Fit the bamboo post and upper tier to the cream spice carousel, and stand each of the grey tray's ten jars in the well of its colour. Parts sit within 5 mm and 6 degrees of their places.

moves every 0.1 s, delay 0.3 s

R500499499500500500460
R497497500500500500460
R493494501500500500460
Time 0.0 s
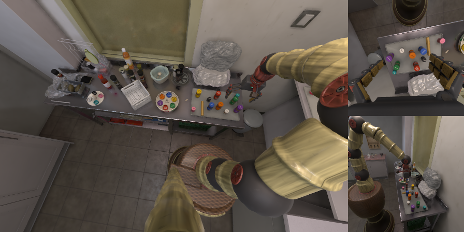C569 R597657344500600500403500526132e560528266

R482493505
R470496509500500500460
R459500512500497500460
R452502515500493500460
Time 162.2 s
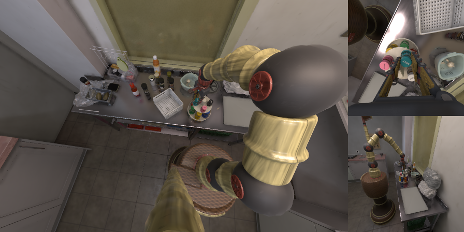C569 R539681354501600500451500587032e545537280

R499504499
R499502499
hold
hold
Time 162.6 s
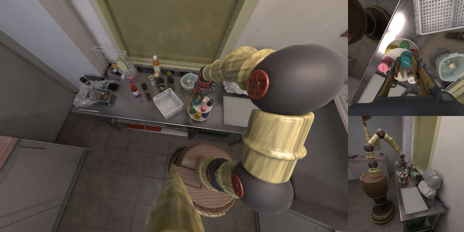C569 R539683354501600500451500587032e544538282

R501499499500500500515
hold
hold
hold
hold
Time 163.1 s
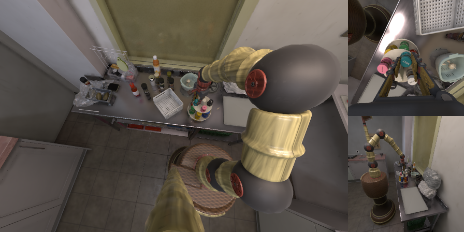C569 R538684355501600500451500587032e544539282

hold
hold
hold
R501496498
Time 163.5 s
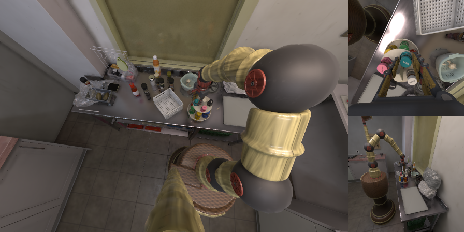C569 R538685355501600500451500587045e544539283

R501492499
R501485499
R500476499
R500471498
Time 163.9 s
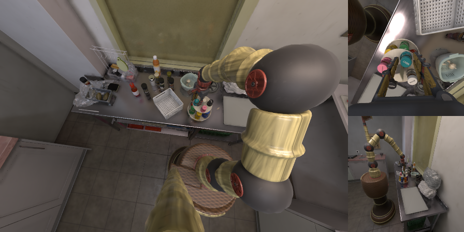C569 R538684354501600500451500587047e544539282

R501475499
R501485499
R501493500
hold
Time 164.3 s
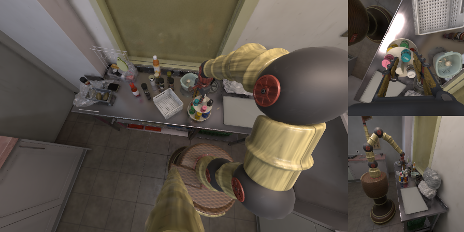C569 R538674354501600501451500587047e545535277

hold
hold
hold
hold
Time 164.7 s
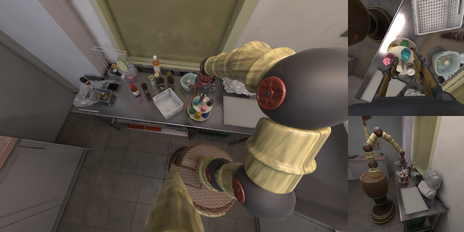C569 R538672355501600500451500587047e545534275

R501494498500500500540
R502488498500500500540
R509480498500500500540
R517476496500500500540
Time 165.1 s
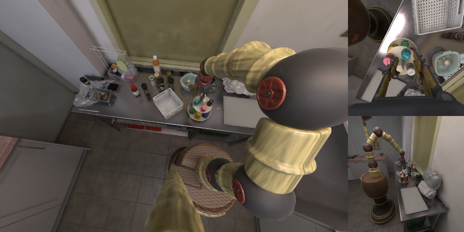C569 R538672355501600500451500587047e545534275

R530479493500500501540
R542485492500500500540
R548491491500500500540
R549494491500500500540
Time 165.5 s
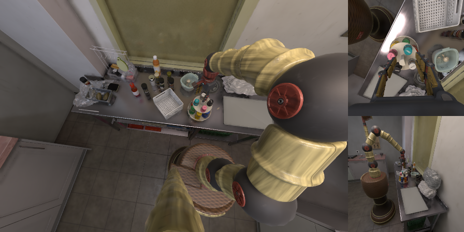C569 R544664354501600500451500587065e546532270

R549496490500500499540
R549497490500500499537
R549497490
R548497491
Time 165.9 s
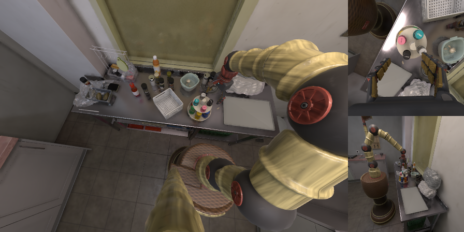C569 R563660351499600501451499587100e551530266

R542498492
R535498493
R524498494
R515498496
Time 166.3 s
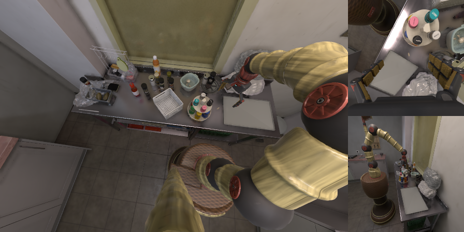C569 R584660347499600501451499587132e556530265

hold
R502499499
hold
hold
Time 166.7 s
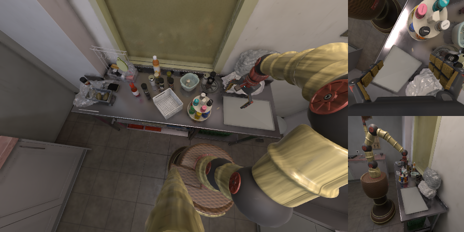C569 R593659345500600500451499587132e559531265

hold
hold
hold
R499499499
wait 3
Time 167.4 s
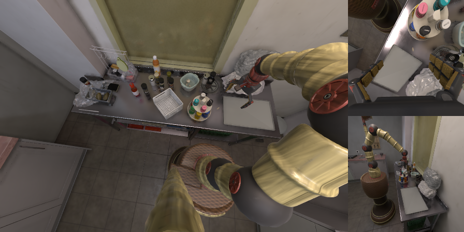C569 R593659345500600500451500587132e559531266

hold
hold
hold
hold
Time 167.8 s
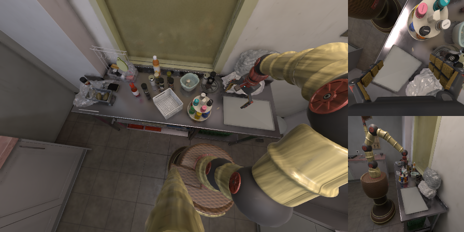C569 R593660346500600500451500587132e559531266

hold
hold
hold
hold
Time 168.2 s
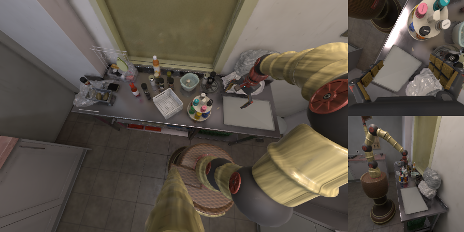C569 R593660346500600500451500587132e559531266

done
